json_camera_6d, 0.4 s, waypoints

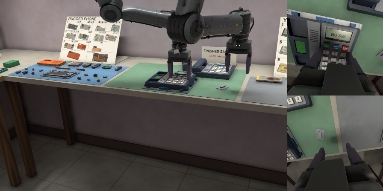R 394 -110 1265, 5 92 38, 91 11 -40, 71. L 169 -92 1410, 6 93 37, 90 11 -42, 78. Base. Camera 494, -6 -93 -38
{"right": {"position": [0.394, -0.110, 1.265], "rotation": [0.414, -0.368, 0.833, 0.908, 0.112, -0.403], "gripper": 0.071}, "left": {"position": [0.169, -0.092, 1.410], "rotation": [0.428, -0.358, 0.830, 0.902, 0.113, -0.416], "gripper": 0.078}, "base": [0.000, 0.000, 0.000]}

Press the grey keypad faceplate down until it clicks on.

{"right": {"position": [0.393, -0.108, 1.271], "rotation": [0.442, -0.364, 0.820, 0.895, 0.122, -0.428], "gripper": 0.071}, "left": {"position": [0.167, -0.098, 1.408], "rotation": [0.419, -0.361, 0.833, 0.906, 0.106, -0.410], "gripper": 0.078}, "base": [0.000, 0.000, 0.000]}
